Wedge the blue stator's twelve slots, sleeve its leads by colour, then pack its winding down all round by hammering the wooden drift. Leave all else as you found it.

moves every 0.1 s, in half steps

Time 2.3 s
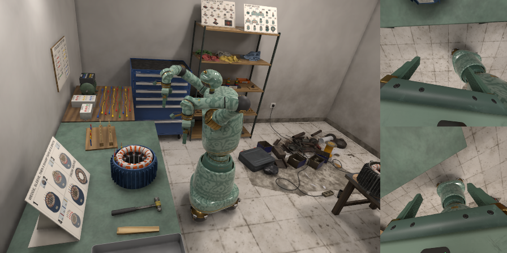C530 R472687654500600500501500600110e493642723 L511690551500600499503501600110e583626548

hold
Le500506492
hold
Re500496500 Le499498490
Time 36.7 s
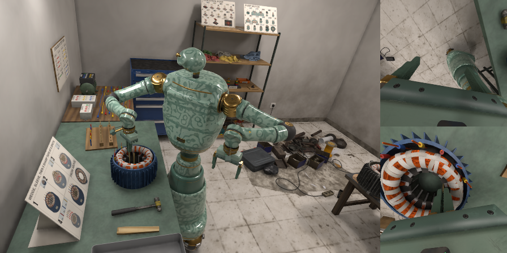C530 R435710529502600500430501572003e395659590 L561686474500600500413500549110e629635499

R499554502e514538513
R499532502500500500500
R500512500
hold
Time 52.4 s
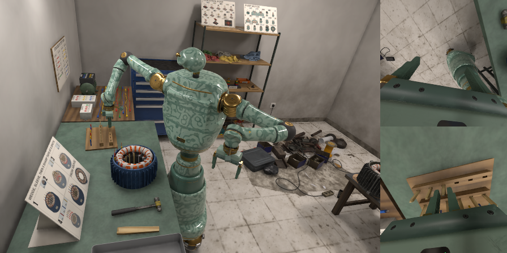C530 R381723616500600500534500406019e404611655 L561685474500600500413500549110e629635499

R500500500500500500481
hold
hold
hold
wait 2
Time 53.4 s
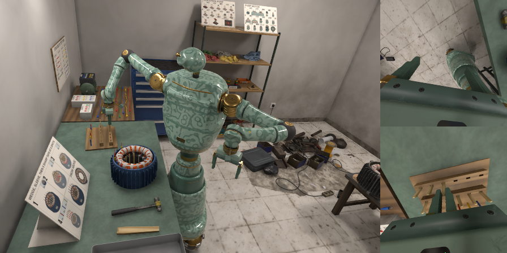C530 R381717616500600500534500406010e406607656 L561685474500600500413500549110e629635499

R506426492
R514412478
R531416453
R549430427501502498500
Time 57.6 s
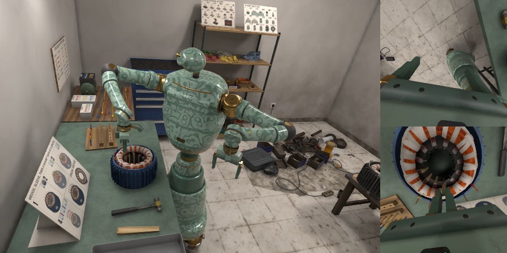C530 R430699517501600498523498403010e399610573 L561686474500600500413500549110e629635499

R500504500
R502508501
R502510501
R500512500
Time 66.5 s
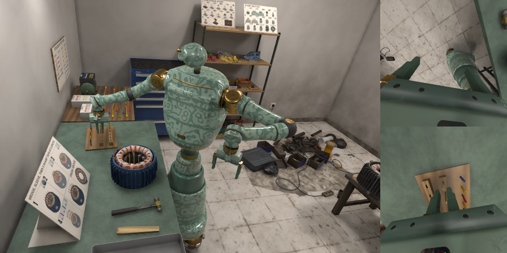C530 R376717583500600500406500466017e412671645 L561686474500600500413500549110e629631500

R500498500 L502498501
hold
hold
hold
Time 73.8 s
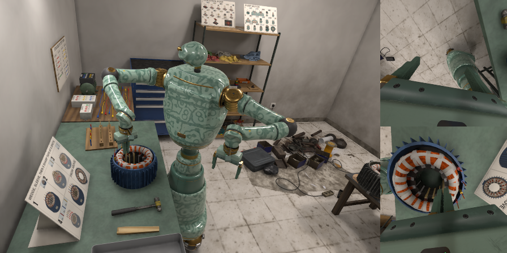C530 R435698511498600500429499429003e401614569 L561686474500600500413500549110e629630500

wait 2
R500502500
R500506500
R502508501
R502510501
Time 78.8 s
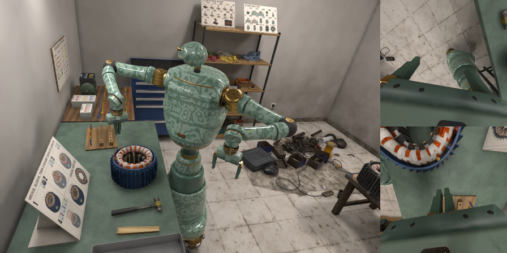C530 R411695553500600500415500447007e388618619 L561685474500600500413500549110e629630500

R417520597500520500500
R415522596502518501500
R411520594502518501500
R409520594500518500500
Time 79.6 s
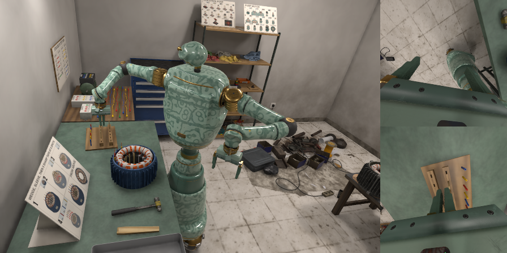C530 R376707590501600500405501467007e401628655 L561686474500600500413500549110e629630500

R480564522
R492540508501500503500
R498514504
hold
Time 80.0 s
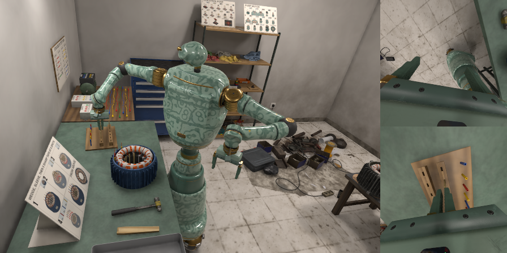C530 R373716593500600500405500468007e399628653 L561686474500600500413500549110e629630500

hold
hold
R496508494499498502507
R494518493501496503500
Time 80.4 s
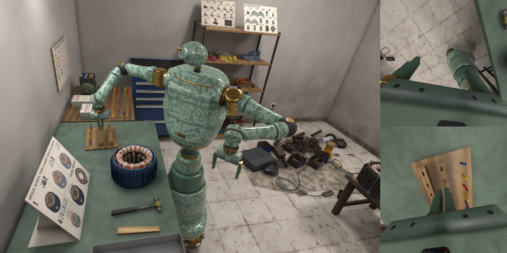C530 R373716593500600500405500468008e399628652 L561686474500600500413500549110e629630500

R495524496
R498526499
R500518500
hold
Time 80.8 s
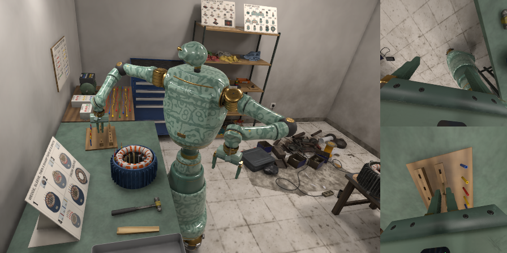C530 R372722592499600501406499466014e397627648 L561686474500600500413500549110e629630500

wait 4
R502500501
hold
hold
R500500500
hold
R500500500500500500486
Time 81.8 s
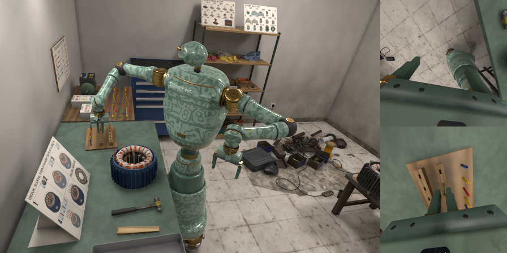C530 R373722592499600501406499466014e397627648 L561686474500600500413500549110e629630500

hold
hold
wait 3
R500488500
R500474500
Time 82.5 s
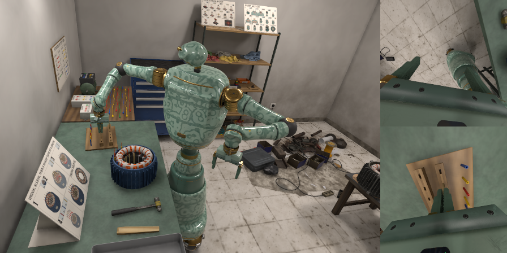C530 R372721592499600501406499466003e397627649 L561686474500600500413500549110e629630500

R502460501
R503446499
R508422491500498500500
R520406480500496500500
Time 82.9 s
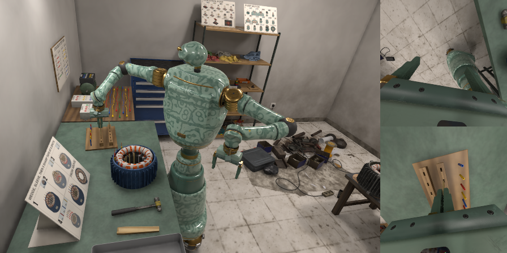C530 R373709591499600500406499466003e400627654 L561686474500600500413500549110e629630500

R544412458500490500500
R566426433501482498500
R580442417501472498500
R586452413501466498500
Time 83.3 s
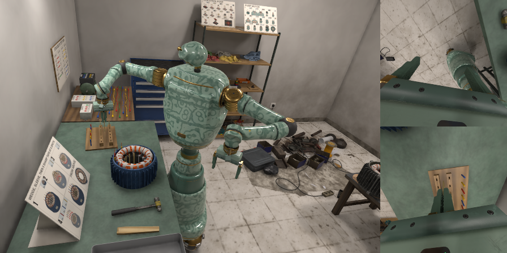C530 R386693579498600500411499454003e397625650 L561686474500600500413500549110e629630500

R587456411501464498500
R587456411501464498500
R587456411500464500500
R586458413498464499500
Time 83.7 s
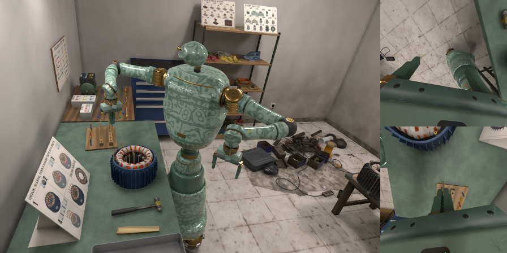C530 R404684560498600501427499432003e390622630 L561686474500600500413500549110e629630500

R583462410499464497500e484468382
R581468404501466498500
R577476398500466500500
R574484395498464499500
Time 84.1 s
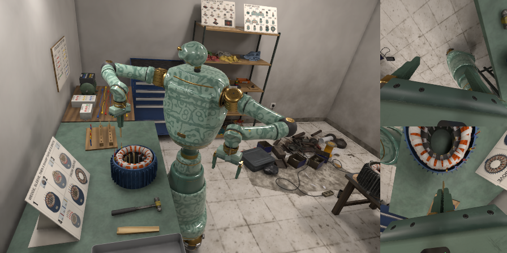C530 R422677539498600501447500415003e388615603 L561686474500600500413500549110e629630500

R570492393498464499500
R567500392498468499500
R561514396498474499500
R551532407498480499500
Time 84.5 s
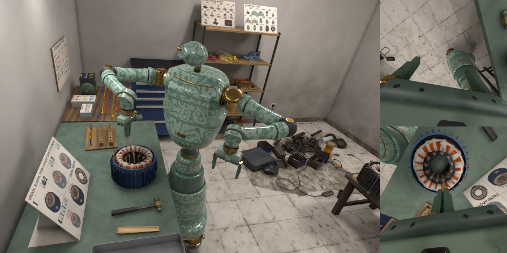C530 R437677517499600501468501405003e396615576 L561686474500600500413500549110e629630500

R532564437498488499500
R512586468
R501576487
R497554497
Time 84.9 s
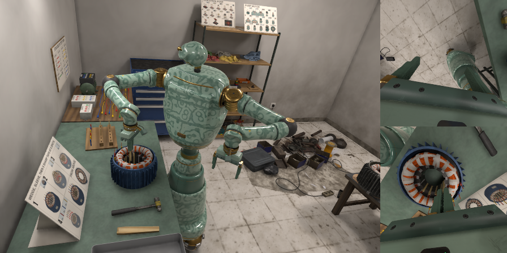C530 R442691508499600501474501404003e402625567 L561686474500600500413500549110e629630500

R496538498
R497528501
R499516502
hold
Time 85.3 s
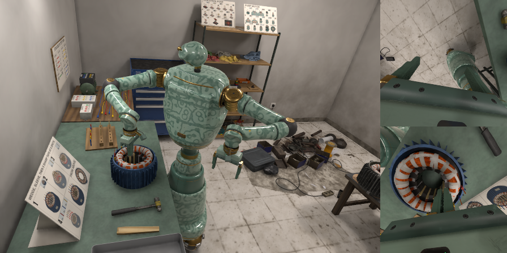C530 R441698507499600500473500404003e402629567 L561686474500600500413500549110e629630500

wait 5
R499500502
hold
hold
hold
R497502501500498500500
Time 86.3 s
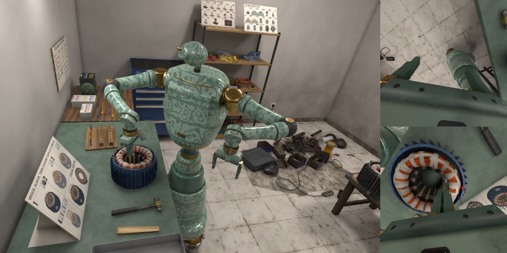C530 R441698507499600500473500404003e402629567 L561686474500600500413500549110e629630500

R495504502
R496504500
R497504501
R500506500
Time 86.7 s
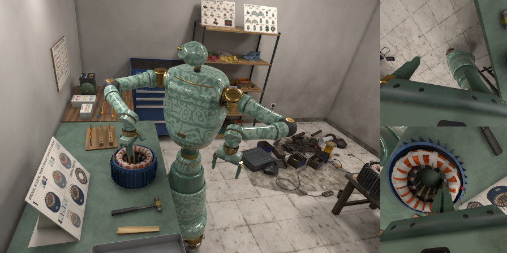C530 R440699507499600500474500403003e401629567 L561686474500600500413500549110e629630500

R502508501
R500512500
R500514500
hold
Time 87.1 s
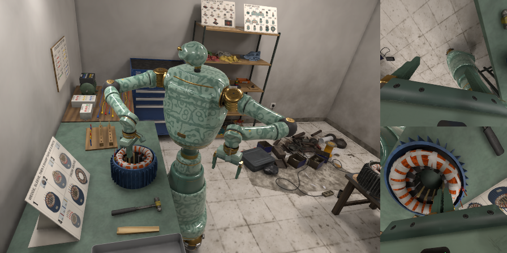C530 R440701507499600500474500403003e402631567 L561686474500600500413500549110e629630500

R499502502
R499500502
hold
R499504502
R499528502499500502500
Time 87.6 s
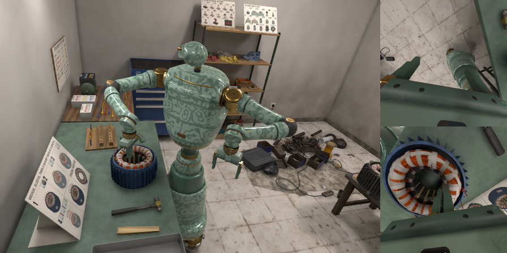C530 R440702507500600500474500403003e402632567 L561686474500600500413500549110e629630500

R500554500
R500564500501500503500
R499558502
R499534502
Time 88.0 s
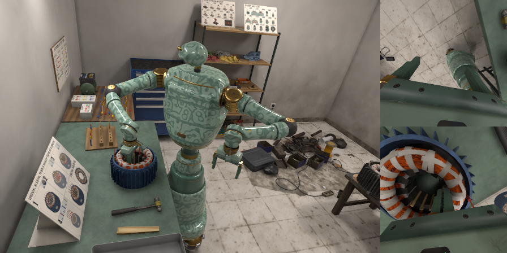C530 R441714507498600501474500403004e404639566 L561686474500600500413500549110e629630500

R499512502
hold
hold
R499500502500500500510
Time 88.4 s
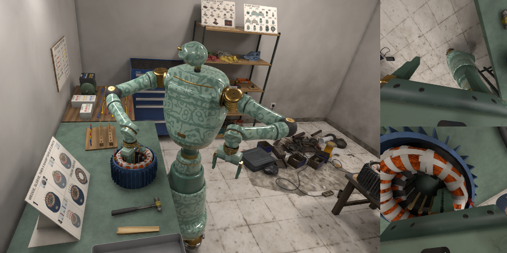C530 R441716507498600500474500403003e404640566 L561686474500600500413500549110e629630500

R499500502500500500505
hold
hold
hold
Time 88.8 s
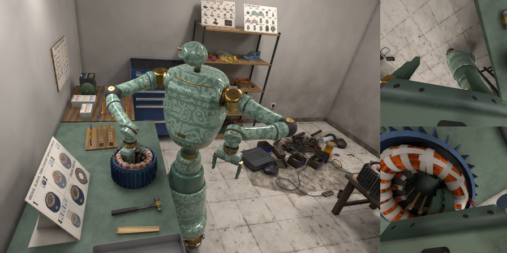C530 R440716508498600501474500403007e404640567 L561686474500600500413500549110e629630500

hold
R500498500
hold
hold
R501476503
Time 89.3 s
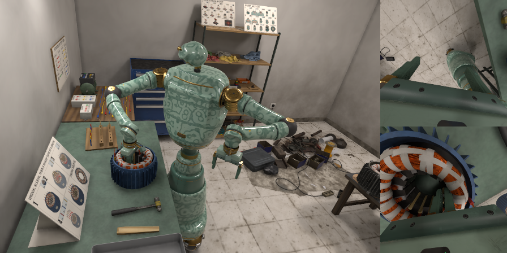C530 R440715508498600501474500403007e404640567 L561686474500600500413500549110e629630500

R500448504
R499418506
R495404515500502500500
R483420545500506500500
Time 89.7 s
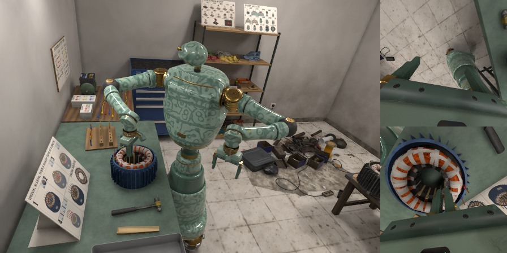C530 R440700509498600500474499404007e401630569 L561686474500600500413500549110e629630500

R463450575500512500500
R448478600501522498500
R441494612503530499500
R435502614503534499500
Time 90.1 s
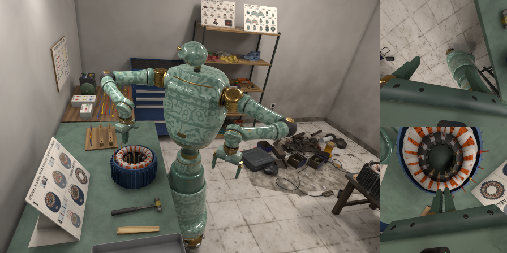C530 R428693531498600500457499410007e391625588 L561686474500600500413500549110e629630500

R434506611501534498500
R431508609501534498500
R427510608503536499500
R422512604503536499500
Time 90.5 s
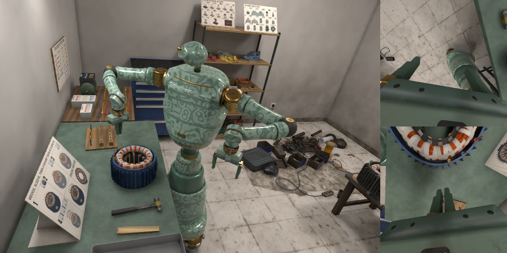C530 R413695553499600500435499424007e388625617 L561686474500600500413500549110e629630500

R419514602501536498500
R416516599500536500500
R414516598502536501500
R415516596502536501500
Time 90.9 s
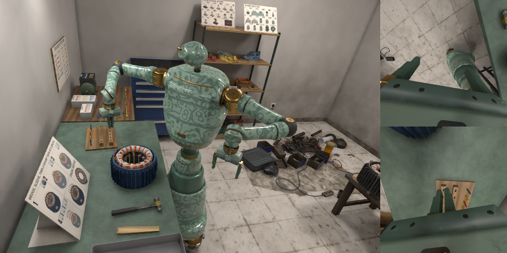C530 R394698574500600500417500444007e394625643 L561686474500600500413500549110e629630500

R416516594500534500500e542498579
R415516596500532500500e541502570 Le500502500
R417518595500528500500e535502555
R424532585500520500500e523502536
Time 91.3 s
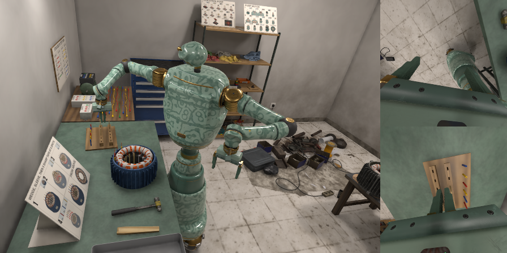C530 R376702594501600499407500463007e402625658 L561685474500600500413500549110e629630500

R437550571502512501500
R460562542
R483562519
R496540505
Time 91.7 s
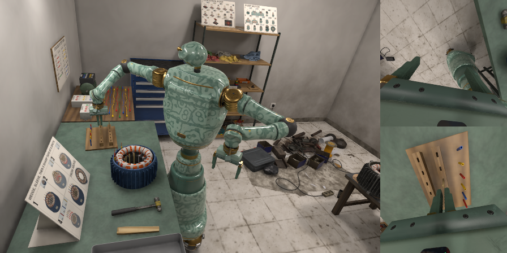C530 R369715603501600500406501466007e402625658 L561686474500600500413500549110e629630500

R500512500499500502500
hold
hold
R500500500
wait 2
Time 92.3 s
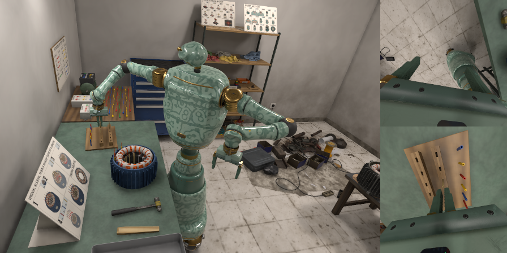C530 R369716602500600500406500466007e402626657 L561686474500600500413500549110e629630500

hold
R501510498502498501507
R501522498
R501528498
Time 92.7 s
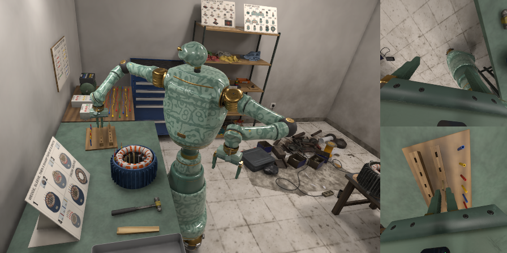C530 R369719602500600501406500466014e401626656 L561686474500600500413500549110e629630500

R502528501
R502518501
hold
R500500500
hold
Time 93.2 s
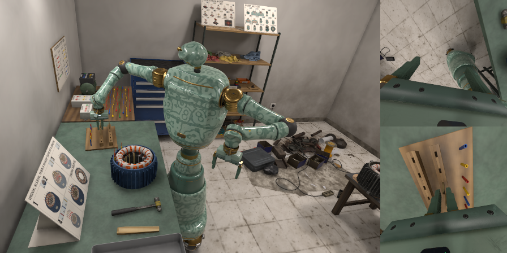C530 R369722602500600501406500466014e400626654 L561686474500600500413500549110e629630500

R500500500500500500487
hold
hold
hold
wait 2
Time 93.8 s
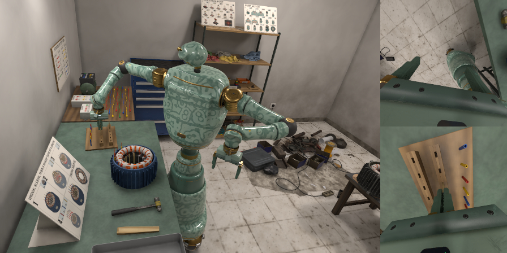C530 R369722602500600501406500466003e400626654 L561686474500600500413500549110e629630500

R500488500
R500474500
R502458501
R503446499
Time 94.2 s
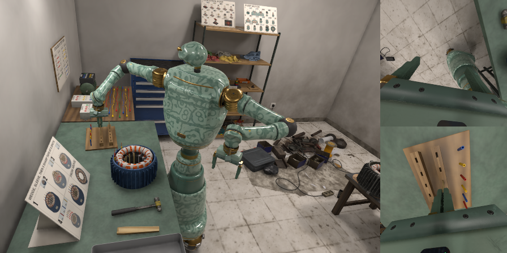C530 R369715602500600501406500466003e401625656 L561686474500600500413500549110e629630500

R508424491500498500500e517498525
R518408478500494500500e518500523
R541414455500486500500e506502507
R564430432501476498500
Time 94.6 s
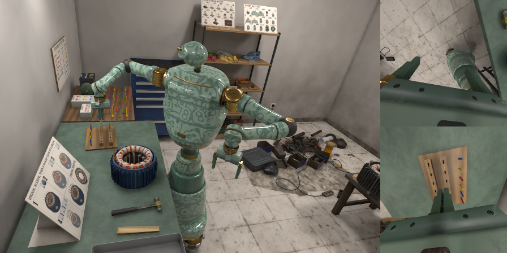C530 R375698595499600500409499459003e405625661 L561685475500600500413500549110e629630500

R576446415501466498500
R581458409501458498500
R584462408500452500500
R586462408500450500500
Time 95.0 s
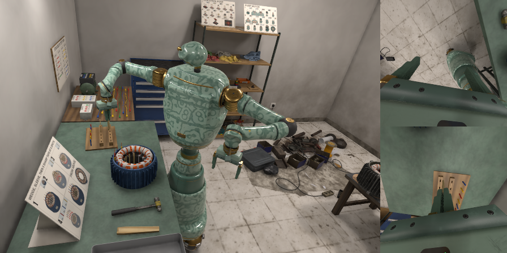C530 R393688576498600501426499432003e398624650 L561686474500600500413500549110e629630500

R586462408501450498500
R583462410501450498500
R581464409498450499500e468484388
R582466407498452499500e476480380
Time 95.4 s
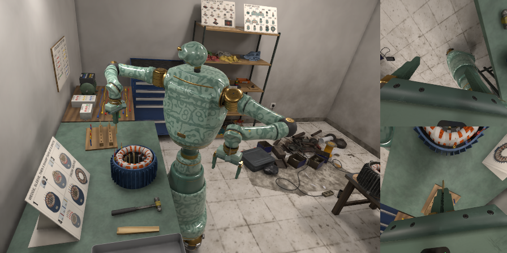C530 R411680556498600500456500410003e389623629 L561686474500600500413500549110e629630500

R580470406498452499500
R579476403501452498500
R576482400501450498500
R576490396498450499500
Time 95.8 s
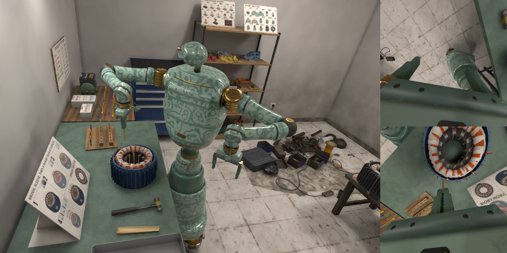C530 R428676535499600501492501400003e388619600 L561686474500600500413500549110e629630500

R574496395498452499500
R571502396498456499500
R566516402498466499500
R557534414496476498500
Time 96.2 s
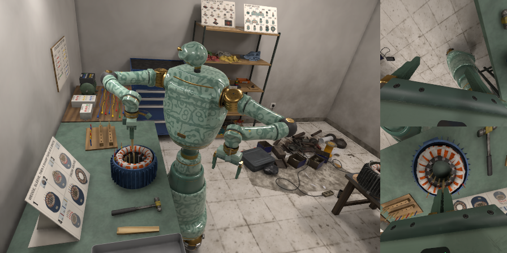C530 R443678514499600501521501402003e397620573 L561686474500600500413500549110e629630500

R536564442496486498500
R515584471498494499500
R500576489
R497554497
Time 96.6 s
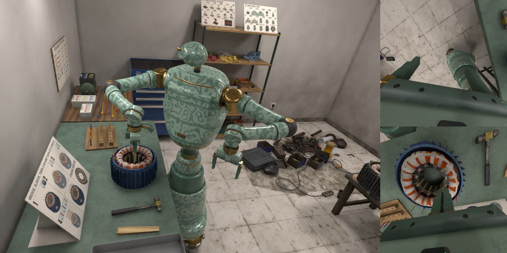C530 R447692508499600501526501403003e403630565 L561686474500600500413500549110e629630500

R498536499
R499528502
R499516502
R497506501
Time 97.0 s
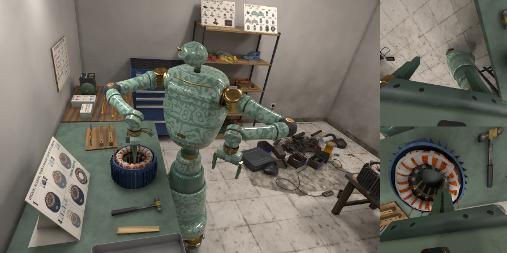C530 R447698507499600500525500403003e403634565 L561686474500600500413500549110e629630500

hold
hold
hold
R499502497
R497506497
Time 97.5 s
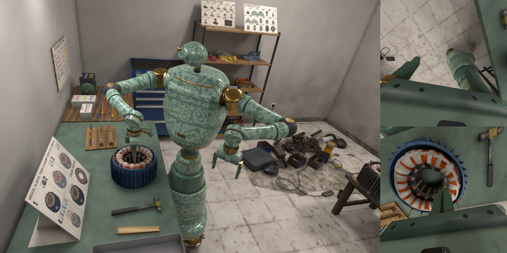C530 R447698507499600500525501403003e404635565 L561686474500600500413500549110e629630500

R499506497
R500504500
R502506501
R502510501
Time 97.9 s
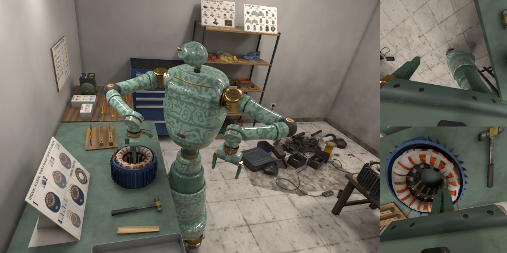C530 R447700507499600500525500403003e404636565 L561686474500600500413500549110e629630500

R500512500
R500512500
R500508500
hold
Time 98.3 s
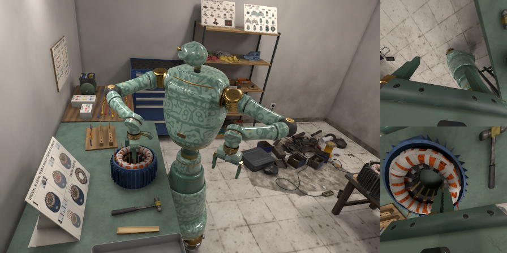C530 R447702507500600501525501403003e404637565 L561686474500600500413500549110e629630500

hold
R499528502497500501500
R499556502
R499566502497500501500
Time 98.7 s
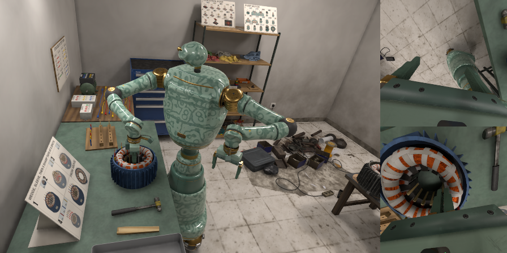C530 R447709507499600500525500403004e405641566 L561686474500600500413500549110e629630500

R498558499
R498536499
hold
hold
R498500499
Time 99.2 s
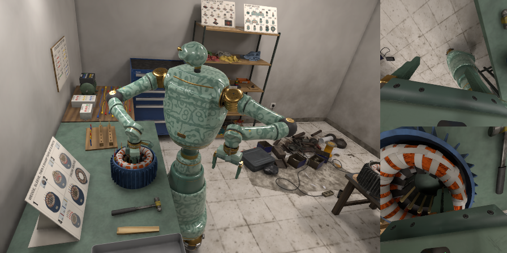C530 R447716507499600499525499403003e406646566 L561686474500600500413500549110e629630500

R498500499499500502510
R497500501499500502505
hold
hold
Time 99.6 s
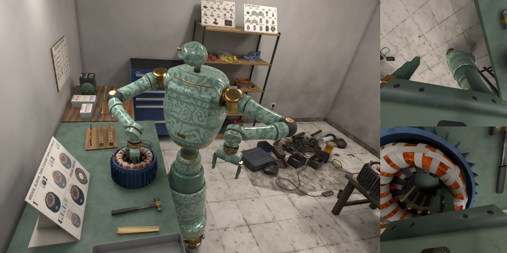C530 R446716507498600499525499403006e406646566 L561686474500600500413500549110e629630500

hold
hold
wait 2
R502476501
R501448503
